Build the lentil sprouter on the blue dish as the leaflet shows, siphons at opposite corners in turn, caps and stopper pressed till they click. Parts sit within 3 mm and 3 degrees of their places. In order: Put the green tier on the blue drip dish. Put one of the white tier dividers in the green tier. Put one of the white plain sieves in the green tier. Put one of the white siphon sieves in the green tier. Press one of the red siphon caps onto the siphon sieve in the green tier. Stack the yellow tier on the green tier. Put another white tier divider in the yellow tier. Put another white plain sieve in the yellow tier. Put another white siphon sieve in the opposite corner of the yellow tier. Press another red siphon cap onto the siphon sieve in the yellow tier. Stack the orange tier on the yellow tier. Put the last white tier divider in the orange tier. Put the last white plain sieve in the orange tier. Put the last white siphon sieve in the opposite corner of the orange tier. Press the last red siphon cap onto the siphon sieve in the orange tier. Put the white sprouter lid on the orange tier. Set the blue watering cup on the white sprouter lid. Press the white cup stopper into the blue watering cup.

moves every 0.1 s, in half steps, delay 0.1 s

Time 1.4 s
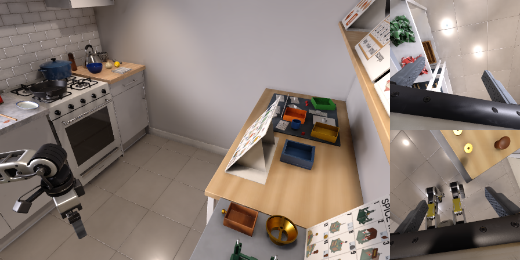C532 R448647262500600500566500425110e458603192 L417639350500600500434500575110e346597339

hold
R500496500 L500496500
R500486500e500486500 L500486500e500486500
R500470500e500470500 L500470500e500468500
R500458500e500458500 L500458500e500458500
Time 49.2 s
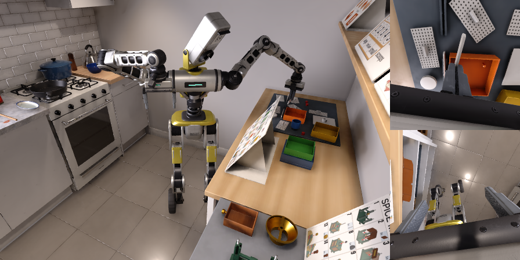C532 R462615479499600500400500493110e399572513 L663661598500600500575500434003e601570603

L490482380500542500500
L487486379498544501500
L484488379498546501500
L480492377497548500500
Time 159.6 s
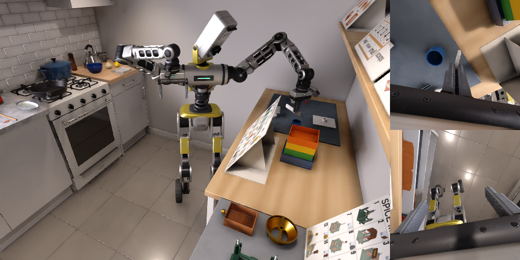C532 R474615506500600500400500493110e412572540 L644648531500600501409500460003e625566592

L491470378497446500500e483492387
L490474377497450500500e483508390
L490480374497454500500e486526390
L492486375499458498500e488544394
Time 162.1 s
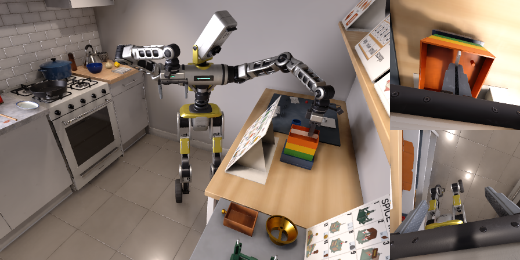C532 R474615506500600500400500493110e412573540 L640651479500600501454501411003e618582546

L500512500
L500512500
L500512500
L500512500
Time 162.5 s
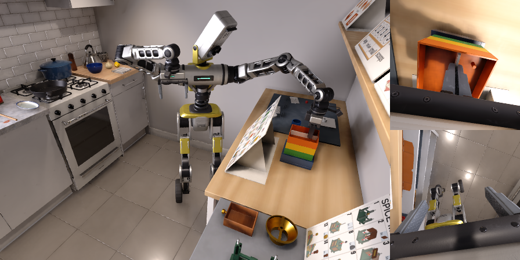C532 R474615506500600500400500493110e412573540 L640654479500600501454501411003e618583546

L500510500
L500508500
hold
hold
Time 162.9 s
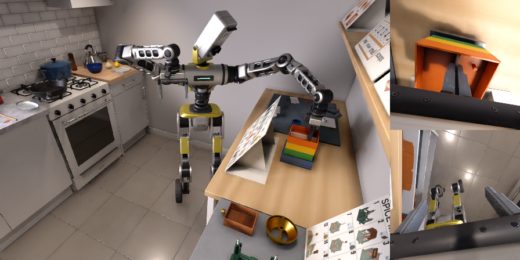C532 R474615506500600500400500493110e412572540 L640656479500600501453500411003e618584545

L501502502500500500515
hold
hold
hold
L499496498
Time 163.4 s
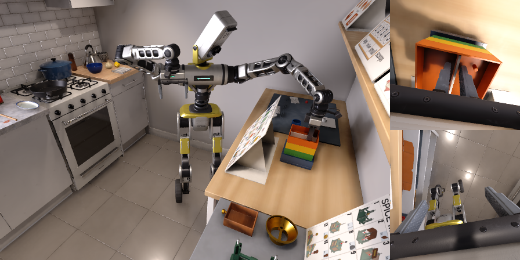C532 R474615506500600500400500493110e412573540 L640656479500600501453500411018e619584546

L499484498
L500468500
L501450504
L501440517500498500500
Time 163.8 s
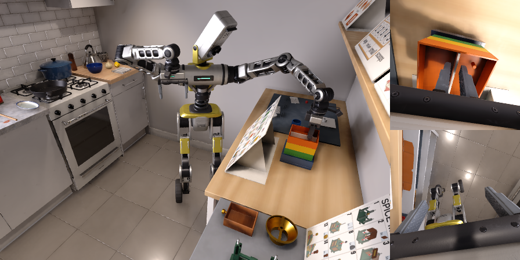C532 R474615506500600500400500493110e412573540 L640649479500600500453500411018e618581547

L504450553499490498500
L508470592497480497500
L508488615498470494500e541460624
L507504623498464491508e535472626
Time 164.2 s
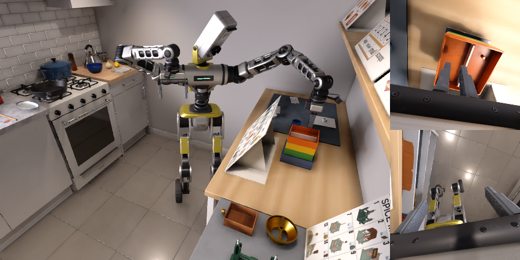C532 R474615506500600500400500493110e412572540 L641642493502600499463500407018e624572566

L506516624498458491500e519476619
L506520624500452490500
L507522626501448489500
L511524628501444489500
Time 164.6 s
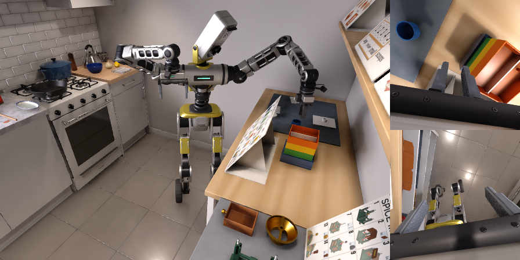C532 R474615506500600500400500493110e412572540 L642645520510600499495499400026e625566591

L512526629504442489500e480484586
L511526628506442488500e487500585
L510530626507442487500e488512584
L509532629508440488500e488522584
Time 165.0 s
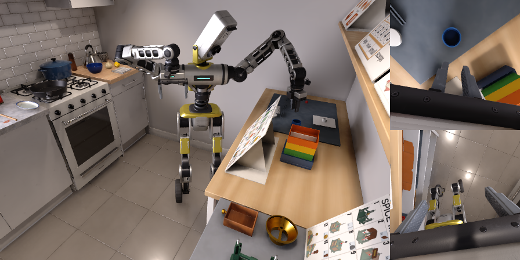C532 R474615506500600500400500493110e411572540 L644651548517598506537499407026e621565610

L509532629508440488500e483522578
L508534627510444490500e476512566
L507536629511446491500e469496548
L505536627511448491500e464484532
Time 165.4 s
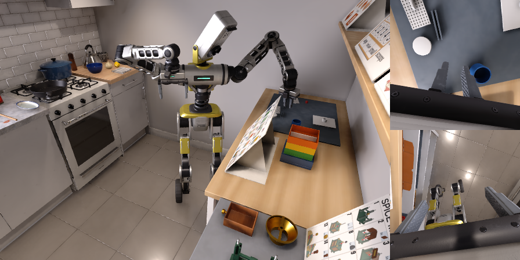C532 R474615506500600500400500493110e412572540 L645660578519596521575500434026e616568625

L507538626511454494500e466484522
L506542621509460495500e475490517
L506544611509466495500e486494511
L504542597507474497500e494494499
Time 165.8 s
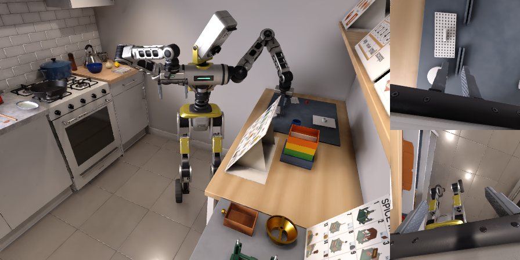C532 R474615506500600500400500493110e412572540 L646668602515594531591500458026e611566629

L503534570504484499500e502498496
L502524540503490500500
L500512516502496499500
L501504504
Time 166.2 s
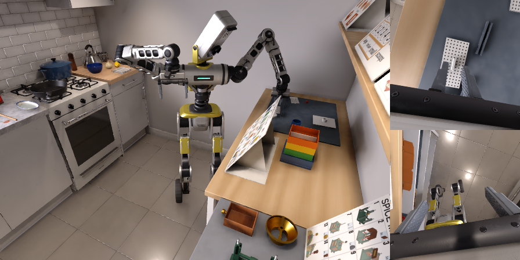C532 R474615506500600500400500493110e411572540 L646675615511593535595500469026e612566628

hold
hold
L500506500
L500516500
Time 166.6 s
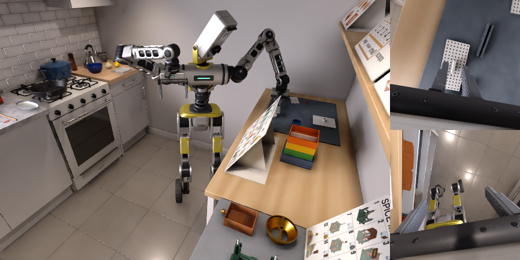C532 R474615506500600500400500493110e411572540 L646676615512593535595500469026e612566628

L500528500
L500536500500502500500
L500530500
L500520500
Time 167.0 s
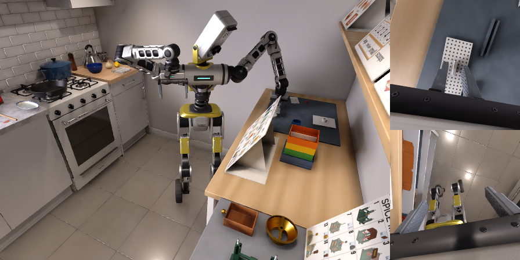C532 R474615506500600500400500493110e411572540 L646682615512593535595500468026e617570627

L500510500
hold
hold
L499500498500500500474
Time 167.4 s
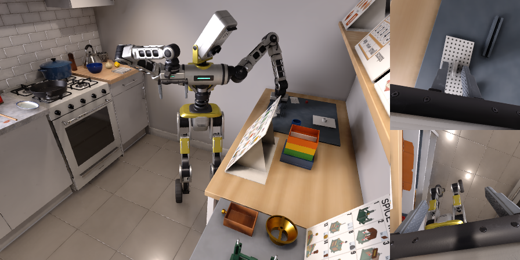C532 R474615506500600500400500493110e411572540 L646683615512593535595500468025e618571626

hold
L500500500
hold
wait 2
L499488496
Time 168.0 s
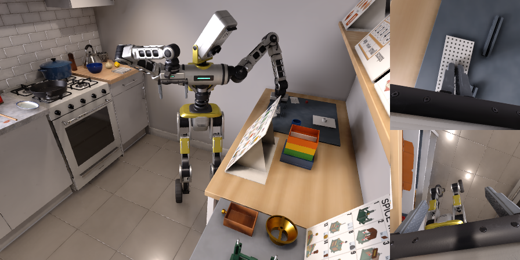C532 R474615506500600500400500493110e412572540 L646683615512593535595500468005e618571626

L499472486500502500500
L497456461498508501500
L496448431498516501500
L495446409495526504500e492490499
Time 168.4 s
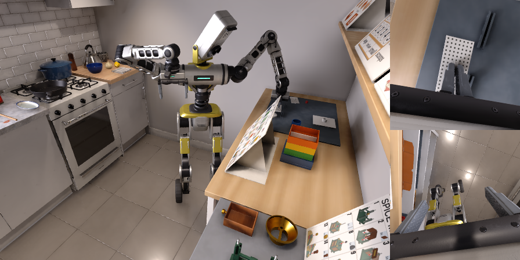C532 R474615506500600500400500493110e412572540 L646673604515593533591500459005e614567626

L492448395489536506500e495500504
L490450387482544512500e500508510
L489454382477548516500e509518514
L488456381475550523500e522532511
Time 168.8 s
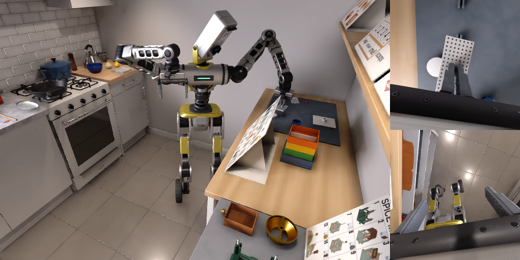C532 R474615506500600500400500493110e412572540 L644663582515597518576500435005e615568627

L487458382477554526500e536542499
L487460382482556522500
L487460382488558517500
L489462385497558505500
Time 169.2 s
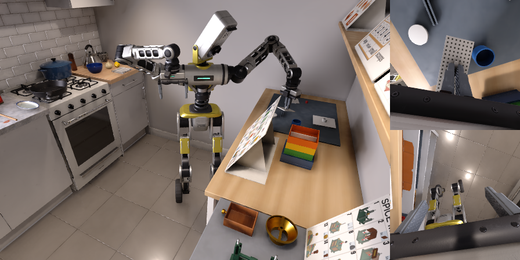C532 R474615506500600500400500493110e412572540 L641653553501600501537501407005e625577622

L493464387499558493500
L495468393502554480500e551546417
L498472396501550473500
L498476409500540474500e538564420
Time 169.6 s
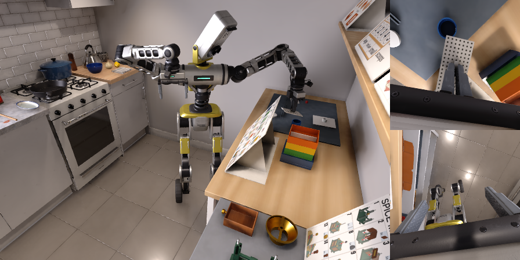C532 R474615506500600500400500493110e412572540 L640647533514599501502500400005e636587604

L499482426496530480500e526560437
L502484439496524483500e511526450
L500484443497524484500e493470457
L496484426495528484500e474424446
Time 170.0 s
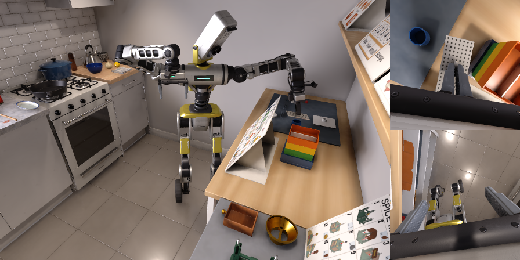C532 R474615506499600500400500493110e412572540 L640644518527596496482501402005e639592592

L493484400493534485500e465418428
L490492387494534487500e463440414
L489506391495530494500
L490516415496522498500
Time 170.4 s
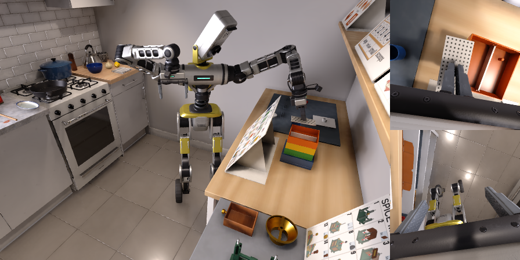C532 R474615506500600500400500493110e411572540 L638643494533593485457501410005e631578574

L495520450496514498500
L498516476
hold
L500500497498500501500
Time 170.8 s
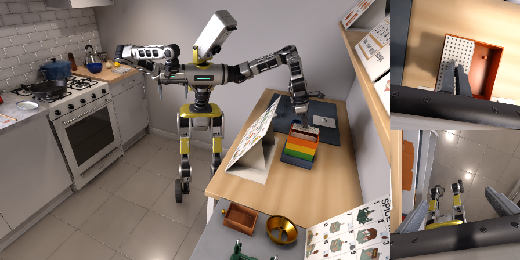C532 R474615506500600500400500493110e411572540 L638646489533593482453500411005e629578568

hold
hold
L498502501
L498504501
L500508500
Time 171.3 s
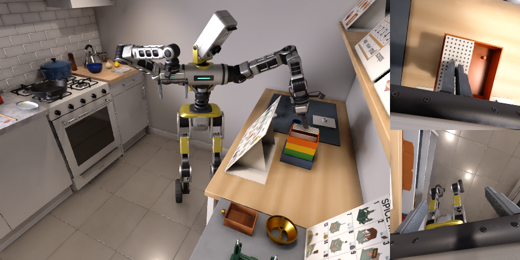C532 R474615506500600500400500493110e411572540 L638646489533593482453500412005e629578568

L501510502
L500510500
L498510501
L498510501
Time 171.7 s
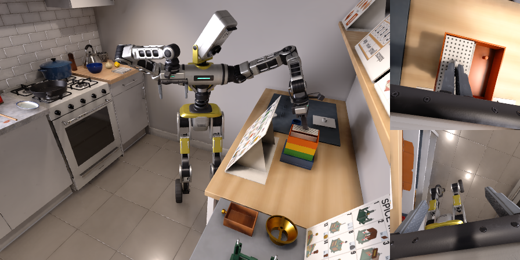C532 R474615506500600500400500493110e411572540 L638648489533593482454499411005e629579568

L500510500
L500510500
L500510500
L500510500
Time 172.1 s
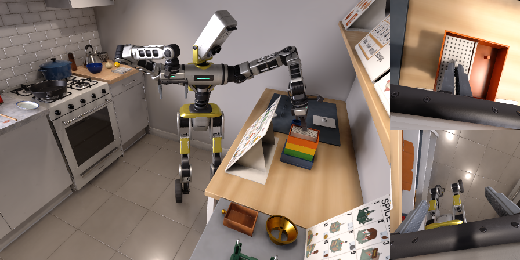C532 R474615506500600500400500493110e411572540 L638651489533593482453500411005e630580568

L500510500
L500510500
L500510500
L500510500
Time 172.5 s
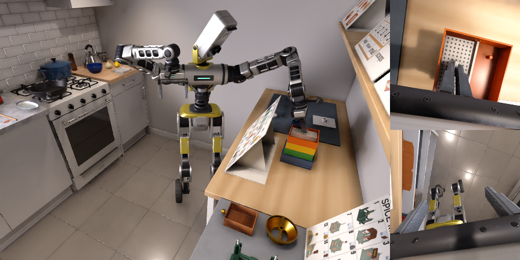C532 R474615506500600500400500493110e411572540 L638653489533593482454500411005e630580567

L500510500
L500510500
L500510500
hold
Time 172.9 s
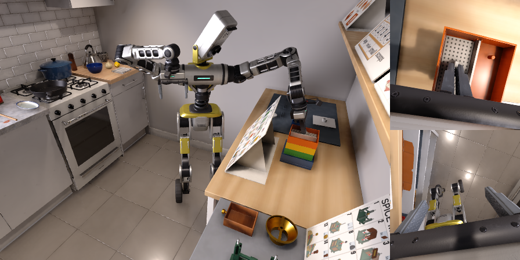C532 R474615506500600500400500493110e411572540 L638655489533593482453499412005e630581566

L500502500
L500502500
hold
hold
L500502500500500500513
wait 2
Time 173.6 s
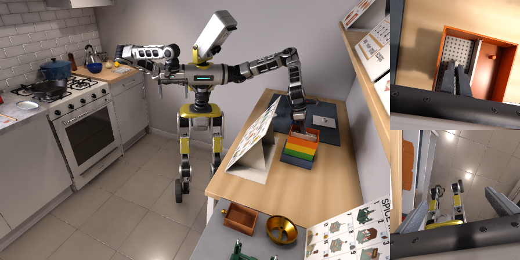C532 R474615506500600500400500493110e411572540 L638656489533593482453499412018e630581566

hold
L500492500
L500476500
L501456502502500499500
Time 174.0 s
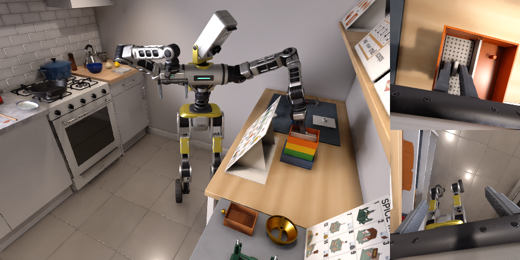C532 R474615506500600500400500493110e411572540 L638653489533593482453499411018e630580567

L502440506
L511436530500494500500
L524444568501480504500e523506566
L535460600502466506500e531526583
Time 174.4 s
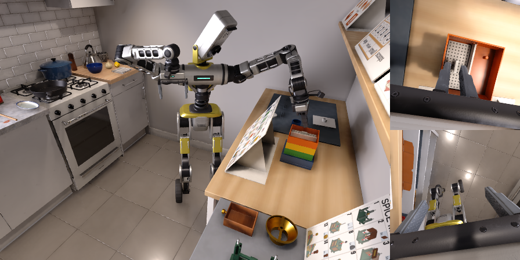C532 R474615506500600500400500493110e411572540 L640640496533593485459499409018e632578576

L539480615503456507500
L537496612503452507500e533562579
L531504596503452507500e526562564
L527508584503454507500e507524553
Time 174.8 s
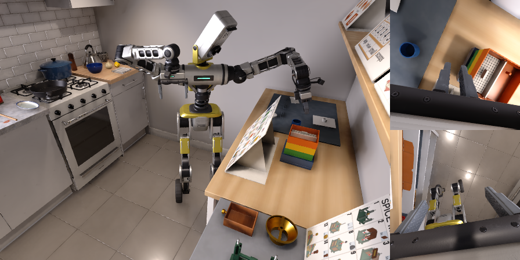C532 R474615506500600500400500493110e411572540 L648638520531595496492499400018e638590593

L525510585502452509526e487478560
L530510600500442510500e476460571
L535514613499432511500
L537518619497424513500
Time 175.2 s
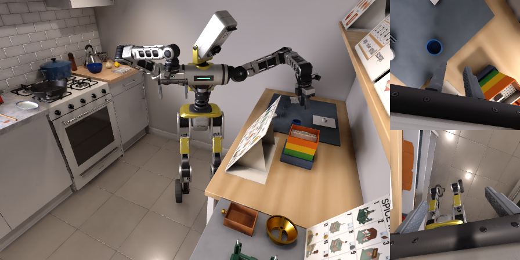C532 R474615506500600500400500493110e411572540 L653640537524597506527499404044e634584608

L536522620494418512500
L535522619492414512500
L536524617490414510500
L538526616489414509500
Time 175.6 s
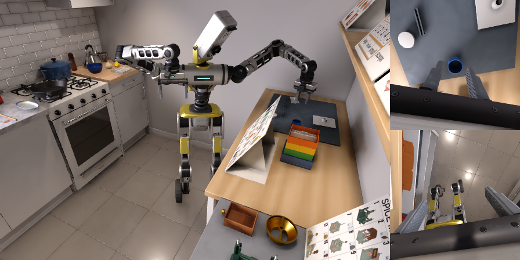C532 R474615506500600500400500493110e412572540 L662646567507599510583500445044e625579624

L538526613487412506500e463498556
L540528612487414503500e463504553
L540530612486416501500e467508548
L541530611486416499500e468510544
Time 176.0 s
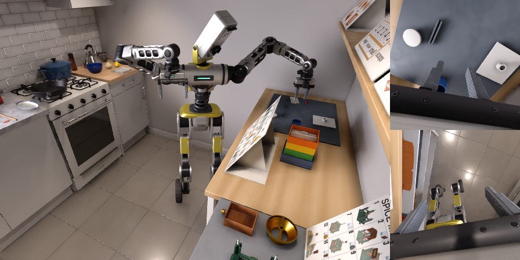C532 R474615506500600500400500493110e411572540 L671652591500600501600500508044e616579635

L541530611487418497500e473512537
L542532612488422494500e478518533
L545534613491426492500e483522529
L544536611492430491500e489522522
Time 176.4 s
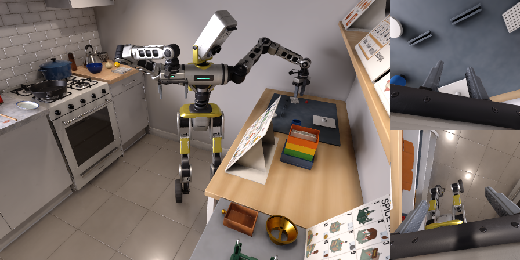C532 R474615506500600500400500493110e411572540 L679658613504600493582501558044e612583643

L542538612494434492500e499510506
L542538612494440492500e516500487
L543540610495448491500e526504479
L539540602498458491500e532520479
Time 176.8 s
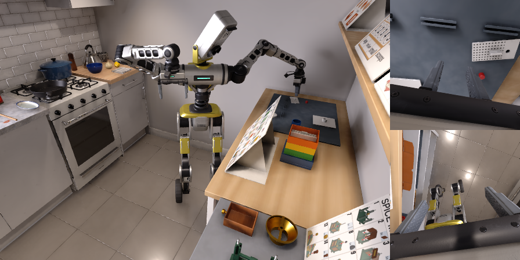C532 R474615506500600500400500493110e411572540 L688667638514599491545501589044e614585642

L533538589501468494500e531536488
L524532561502478496500
L515524534500488497500
L507512512
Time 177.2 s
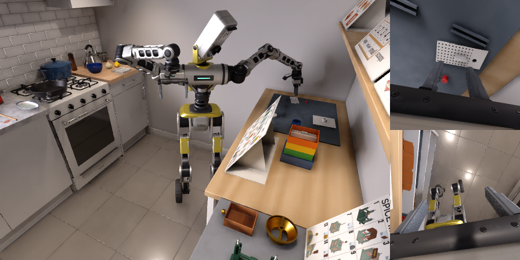C532 R474615506500600500400500493110e411572540 L694674655520598495524500597044e619593641

hold
hold
hold
L500508500
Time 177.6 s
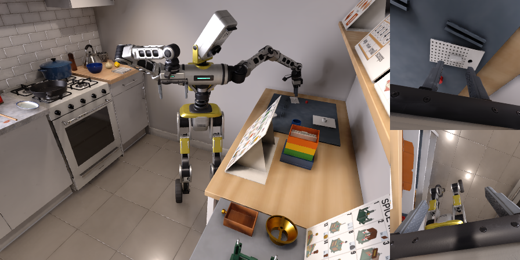C532 R474615506500600500400500493110e411572540 L695675656520598495524500597044e619594641

L500518500
L502530499
L502536499
L502530499
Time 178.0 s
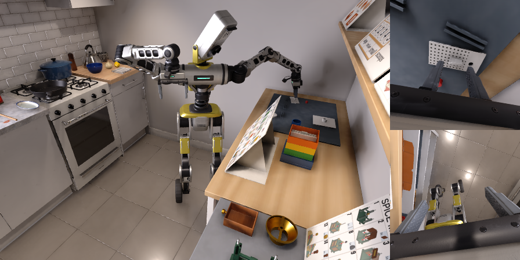C532 R474615506500600500400500493110e411572540 L695681655520598495524500597044e620597641

L500520500
L499510498
hold
hold
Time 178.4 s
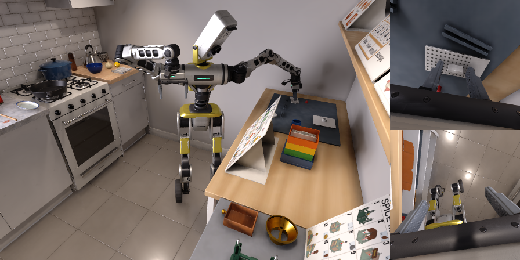C532 R474615506500600500400500493110e411572540 L695684655520598495524500597044e621599641

L500500503502500499460
L501500502502500499460
L500500500500500500473
hold
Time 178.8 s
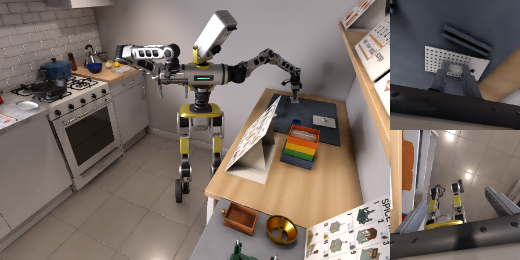C532 R474615506500600500400500493110e411572540 L695684655520598495524500597027e621599641

hold
hold
L499486496
L497470487
L490456462500504500500
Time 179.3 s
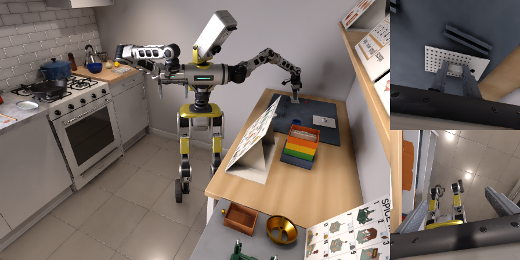C532 R474615506500600500400500493110e411572540 L694681654520598495524500597027e620596641

L483448431500510500500
L483446406500516500500e495414455
L484450392498522501500e504414432
L488458384498526501500e508428427
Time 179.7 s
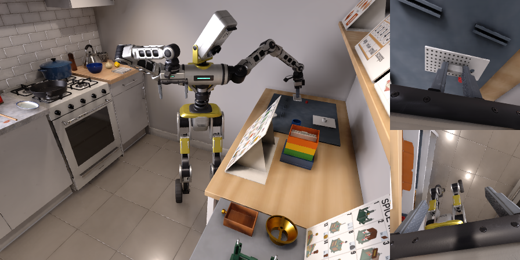C532 R474615506500600500400500493110e412572540 L691669635520598493535499594027e619578631

L491462381498528501500
L492464380498532501500
L495466380498534501500
L495468380498536501500
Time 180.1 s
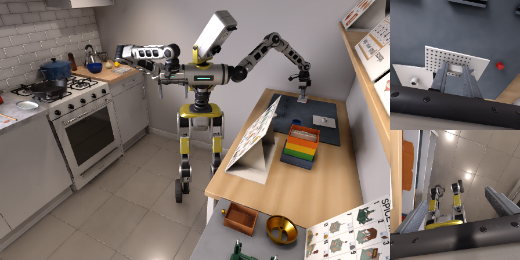C532 R474615506500600500400500493110e412572540 L689661609517598489555500583027e620568620

L494470379500538500500
L492470380499538498500e504490471
L485472380497540500500e505496475
L481472381498540501500e507496471
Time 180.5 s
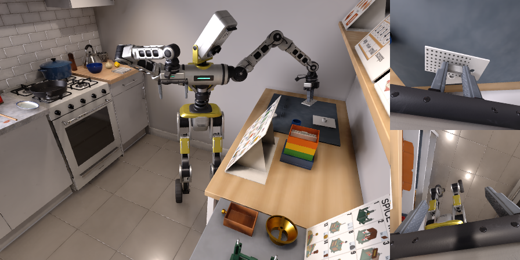C532 R474615506500600500400500493110e412572540 L687655583513598484577500564027e621566612

L474474382500542500500e509496467
L467476383500542500500e508496468
L458478385498542501500e510502474
L450478388498542501500e508504475
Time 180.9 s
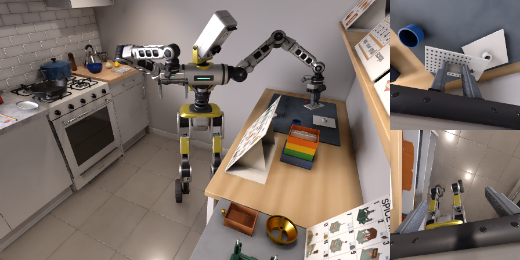C532 R474615506500600500400500493110e411572540 L679649554506598481595500532027e623565605

L446478392497540500500e506502469
L440480394499540498500e505500465
L434482397500538500500
L431484399498536501500
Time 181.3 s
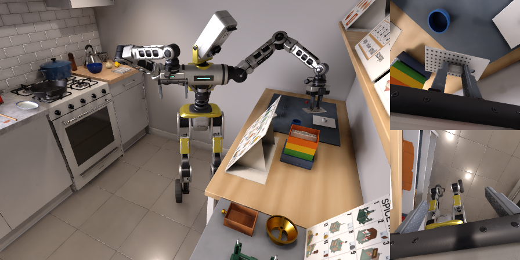C532 R474615506500600500400500493110e412572540 L667645534502598480600499507027e624565597

L428486402498536501500
L428486402498534501500
L428488402498532501500
L429490400500530500500
